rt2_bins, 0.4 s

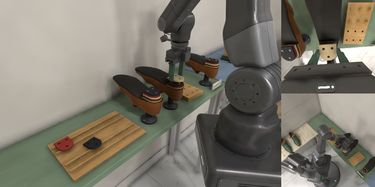R 243 -307 164, 1 1 -100, -63 -78 -1, 56. Camera 305 464 519, 10 -86 -50, -99 -12 0

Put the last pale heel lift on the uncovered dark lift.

0 128 128 126 128 128 130 148
